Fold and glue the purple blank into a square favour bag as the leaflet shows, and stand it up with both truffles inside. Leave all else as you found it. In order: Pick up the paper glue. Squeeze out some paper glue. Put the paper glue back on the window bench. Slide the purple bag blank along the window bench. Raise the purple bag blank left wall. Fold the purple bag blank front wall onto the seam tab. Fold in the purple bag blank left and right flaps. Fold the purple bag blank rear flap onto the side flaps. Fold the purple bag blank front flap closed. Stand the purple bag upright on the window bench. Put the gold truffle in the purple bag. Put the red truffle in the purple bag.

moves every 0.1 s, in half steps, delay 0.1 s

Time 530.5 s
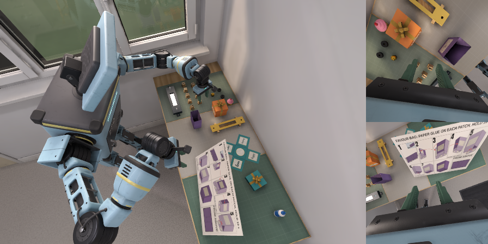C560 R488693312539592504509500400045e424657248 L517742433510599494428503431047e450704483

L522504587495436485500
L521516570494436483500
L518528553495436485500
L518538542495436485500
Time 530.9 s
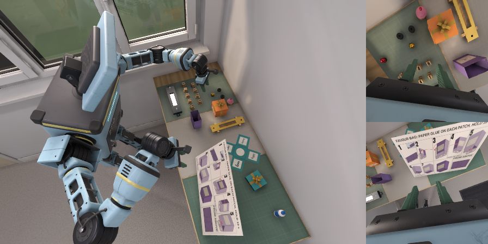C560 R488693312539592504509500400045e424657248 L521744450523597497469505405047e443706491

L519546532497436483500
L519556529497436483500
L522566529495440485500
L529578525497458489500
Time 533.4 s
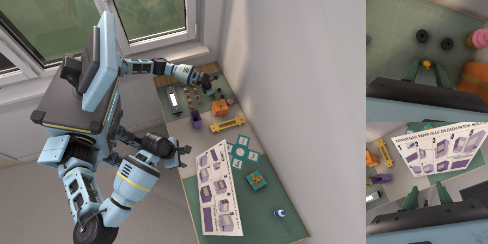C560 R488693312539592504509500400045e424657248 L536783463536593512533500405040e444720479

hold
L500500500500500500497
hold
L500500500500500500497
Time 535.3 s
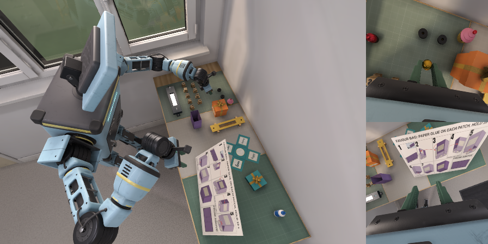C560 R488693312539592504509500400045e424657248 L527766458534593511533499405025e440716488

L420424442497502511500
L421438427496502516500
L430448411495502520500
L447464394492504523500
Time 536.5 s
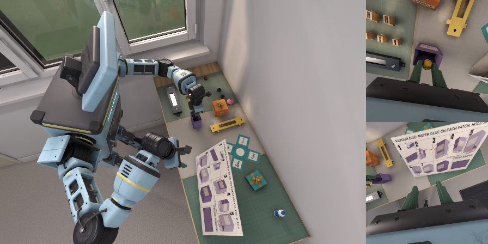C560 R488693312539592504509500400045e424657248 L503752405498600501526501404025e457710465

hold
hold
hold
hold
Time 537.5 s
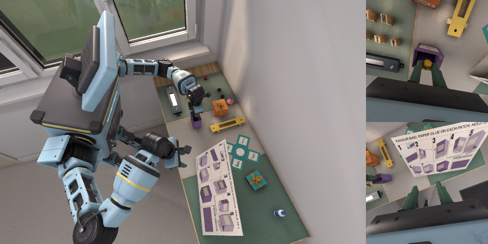C560 R488693312539592504509500400045e424657248 L502759405499600500527500404025e455713466

L499572501
L500568500
L501562499501500499500
L500550500
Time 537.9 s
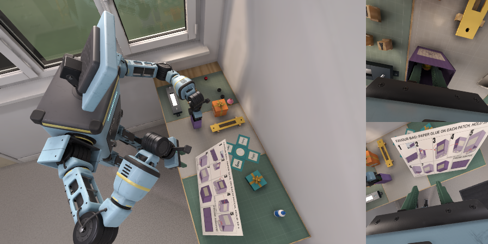C560 R488693312539592504509500400045e424657248 L502773405499600499528499404025e452719465

L497538500
L499520499
hold
hold
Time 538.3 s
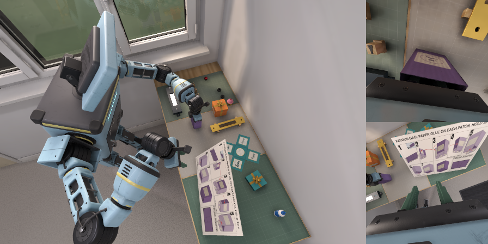C560 R488693312539592504509500400045e424657248 L502779405500600499528499404025e452721464

hold
L500500500500500500507
hold
hold
hold
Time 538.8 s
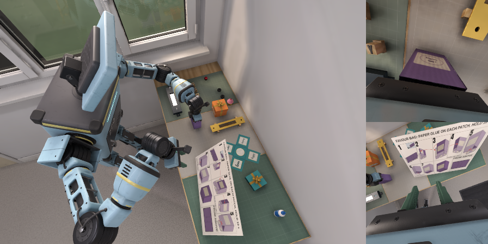C560 R488693312539592504509500400045e424657248 L502779405500600499528499404032e452721464

L501482501
L501452501
L501430501
L500426500
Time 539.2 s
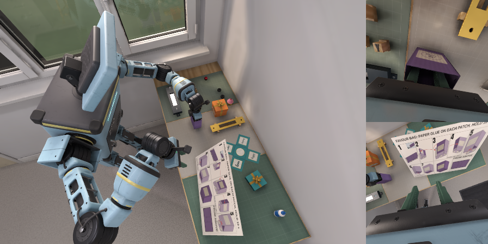C560 R488693312539592504509500400045e424657248 L502770406500600499528499404032e453717465

L500426500
L500424500
L500442500
L500474500
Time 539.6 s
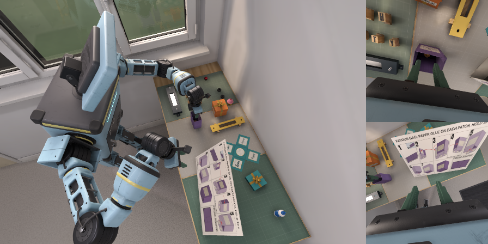C560 R488693312539592504509500400045e424657248 L502755406500600499528499404032e456711466

hold
hold
hold
L506474531501494499515
L511454566504486496500e495460551
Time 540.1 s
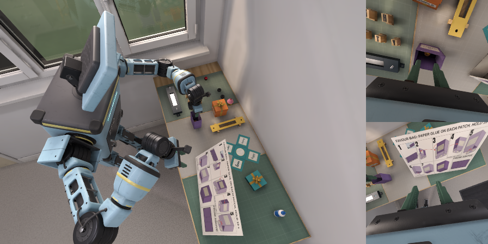C560 R488693312539592504509500400045e424657248 L502754406500600499528500404033e456710468

L516466596506480494500e486458567
L518496611508476494500e470478566
L521508620510474493500
L522510621508474491500
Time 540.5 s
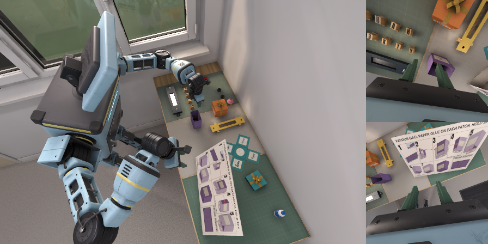C560 R488693312539592504509500400045e424657248 L506749428504600505543502410047e450704482

L524514620510470490500
L525514618514464488500
L528516618517456486500
L532518620518450484500
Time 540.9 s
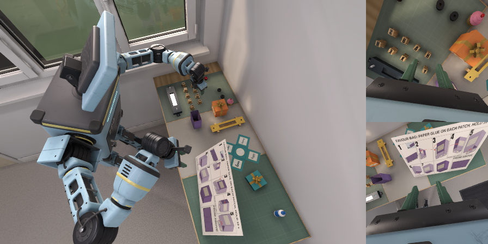C560 R488693312539592504509500400045e424657248 L512752454510598515565505424047e444703491

L534518618519446483500
L534522618521444481500
L531528615519446483500
L528540607517452486500
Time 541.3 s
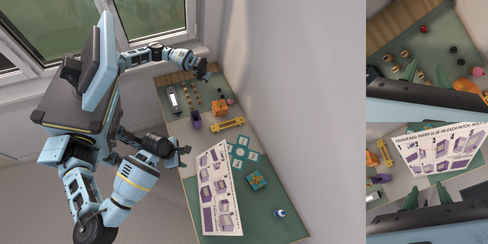C560 R488693312539592504509500400045e424657248 L520756480512593533590503457047e442703492

L522558584513468490500
L515568559508486494500
L508546530503496497500
L503518508
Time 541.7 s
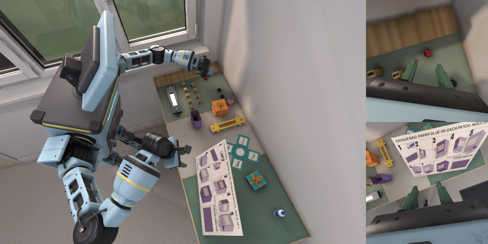C560 R488693312539592504509500400045e424657248 L524768497510590543597500477047e444707489

hold
hold
hold
hold
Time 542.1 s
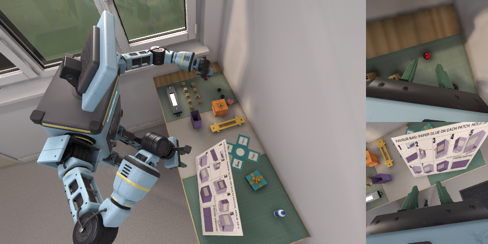C560 R488693312539592504509500400045e424657248 L524769497511590542597500477047e444707489

L503528508
L507554518
L508558521
L505544518
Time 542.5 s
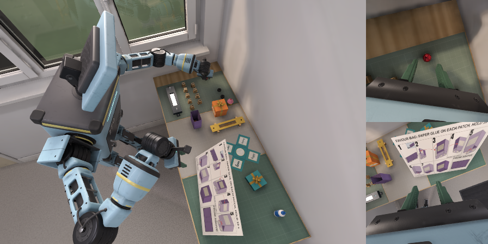C560 R488693312539592504509500400045e424657248 L526778500510590542597500477047e445710485

L502532516
L503524511
L502514507
hold
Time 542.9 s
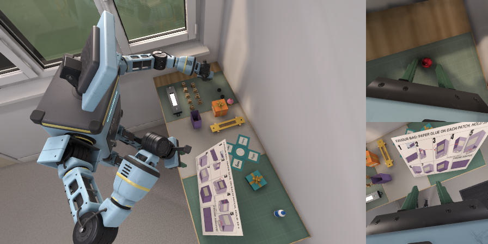C560 R488693312539592504509500400045e424657248 L526783503511590542597500477047e446712482

hold
hold
L500500500500500500497
L500500500500500500496
L501500499500500500497
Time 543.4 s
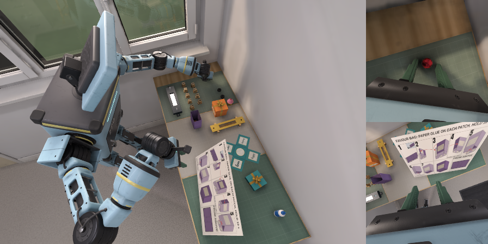C560 R488693312539592504509500400045e424657248 L526783503511590542597500477043e446712483

hold
L500500500500500500497
hold
L500500500500500500497
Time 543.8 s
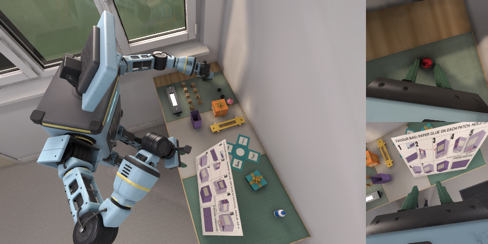C560 R488693312539592504509500400045e424657248 L526783503511590542597500477038e446712482

hold
L500500500500500500497
hold
L500500500500500500497
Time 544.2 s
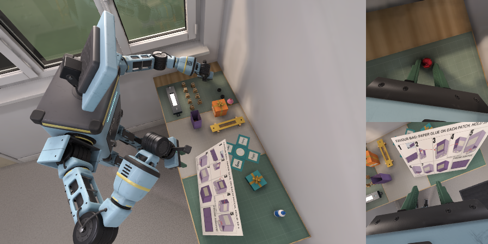C560 R488693312539592504509500400045e424657248 L526783503511590542597500477032e446712482

hold
L500500500500500500497
hold
L500500500500500500497
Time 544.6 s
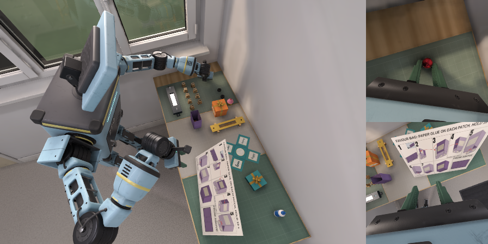C560 R488693312539592504509500400045e424657248 L526783503511590542597500477026e446712482

hold
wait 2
L497468486
L494436466
L490420444499504501500
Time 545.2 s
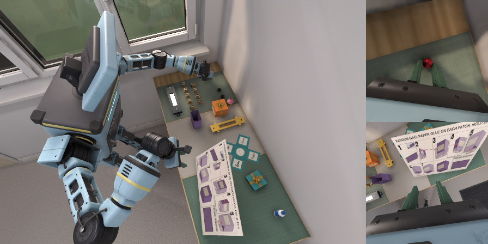C560 R488693312539592504509500400045e424657248 L526776499511590542597499476025e445709486

L484422424496510504500
L484430407494516506500
L484442396493518507500
L484452387493520507500
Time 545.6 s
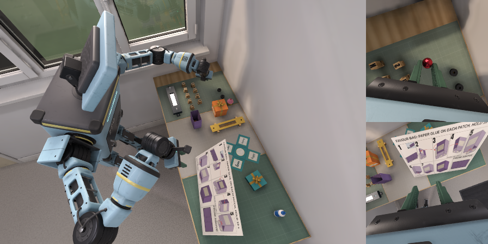C560 R488693312539592504509500400045e424657248 L522761480512592538594502466025e444706489

L484456387492522509500
L482458386490526510500e522488480
L481462384489528509500
L476470380487534510500
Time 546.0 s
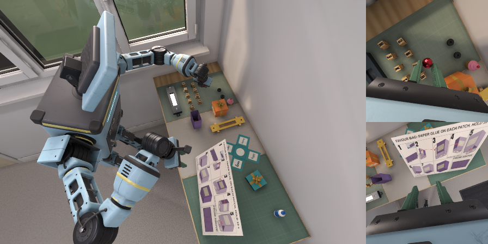C560 R488693312539592504509500400045e424657248 L517752455513595530586504449025e448704485

L473480380486542514500
L471488380483548517500
L466492379481552517500
L465496380481552517500
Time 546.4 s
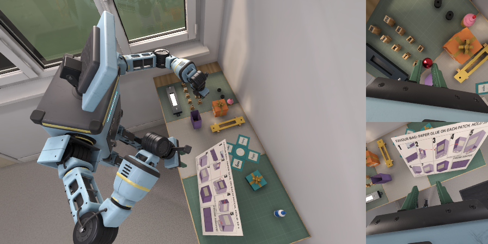C560 R488693312539592504509500400045e424657248 L510749429509599514562505422025e453705477

L465500383482552516500
L468512395483548514500
L474524417486538512500
L486520454492520509500
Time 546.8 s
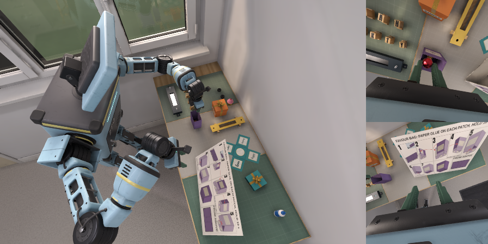C560 R488693312539592504509500400045e424657248 L503751407501600500531500405025e457708467

L495506485
hold
L500500503499500499500
L501500501
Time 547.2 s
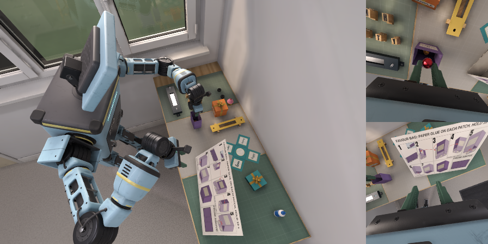C560 R488693312539592504509500400045e424657248 L503752405499600499528499404025e457709466

L500500500500500500500
hold
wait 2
L496536493
L493574487
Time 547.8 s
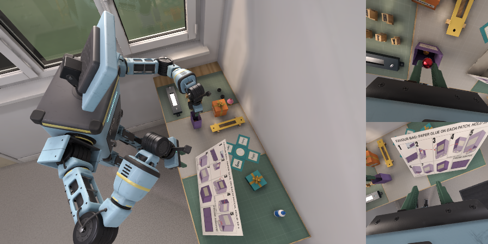C560 R488693312539592504509500400045e424657248 L503752405500600499528499404025e457710466

L493588490
L497578497
L499566501501500499500
L500550500
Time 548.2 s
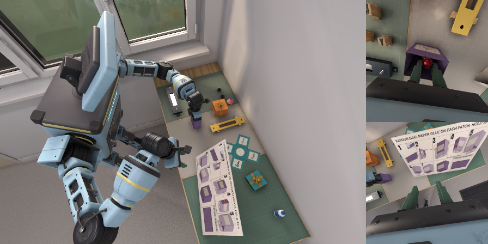C560 R488693312539592504509500400045e424657248 L501770403499600499528499404025e454717464

L500526500
L500510500
hold
hold
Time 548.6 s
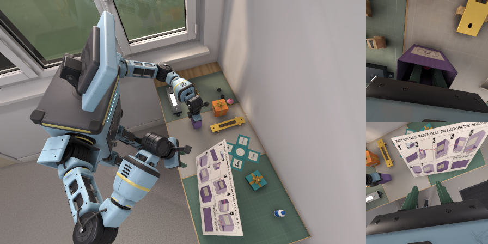C560 R488693312539592504509500400045e424657248 L501775403500600499528499404025e453718464

hold
L500500500500500500507
hold
hold
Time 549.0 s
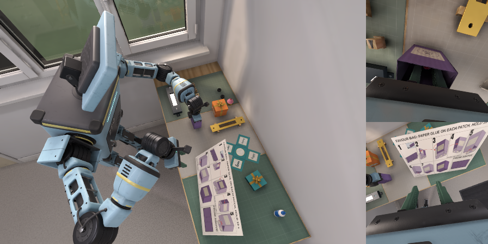C560 R488693312539592504509500400045e424657248 L501775403500600499528499404032e453718464

hold
L500484500
L500458500
L501440501
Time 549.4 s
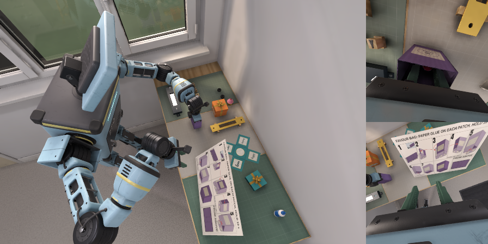C560 R488693312539592504509500400045e424657248 L501773403500600499528499404032e454717464

L500436500
L500436500
L500434500
L496432499
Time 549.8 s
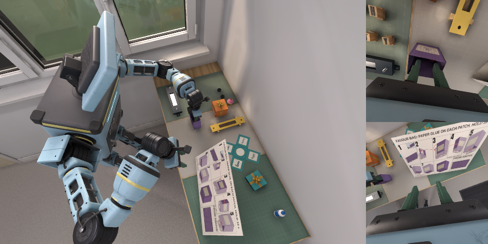C560 R488693312539592504509500400045e424657248 L501759403500600499528499404032e456711465

L486428497e513458512
L477426498e515440520
L476424496e515432520
L476424496e513428518
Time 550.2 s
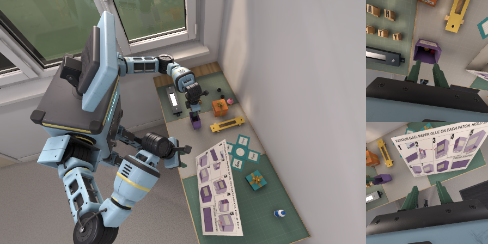C560 R488693312539592504509500400045e424657248 L498743403500600500528499404032e459699469

L474426495e510428515
L480442498e506442511
L490472499
hold
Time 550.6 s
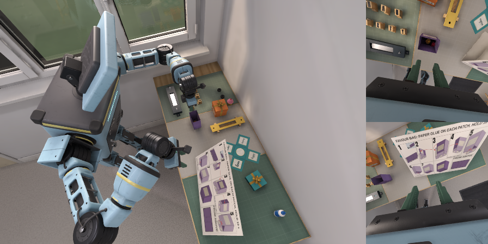C560 R488693312539592504509500400045e424657248 L493729402500600500528500404032e461688471

hold
L501500499
hold
hold
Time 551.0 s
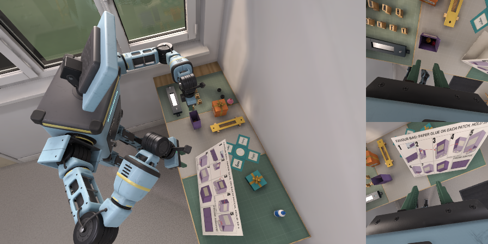C560 R488693312539592504509500400045e424657248 L493729402500600500528500404032e461688471

hold
hold
hold
hold
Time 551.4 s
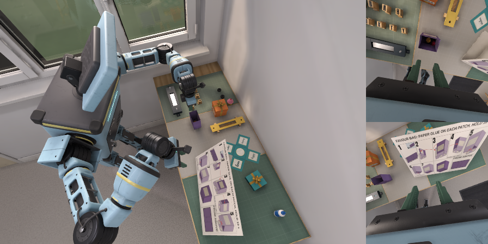C560 R488693312539592504509500400045e424657248 L493729402500600500528500404032e461688471

hold
hold
hold
hold
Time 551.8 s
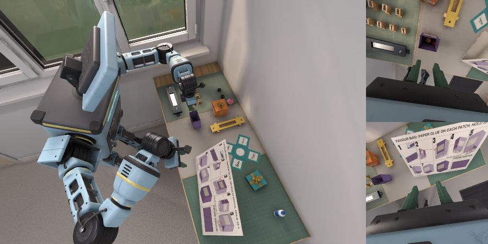C560 R488693312539592504509500400045e424657248 L493729402500600500528500404032e461688471

done
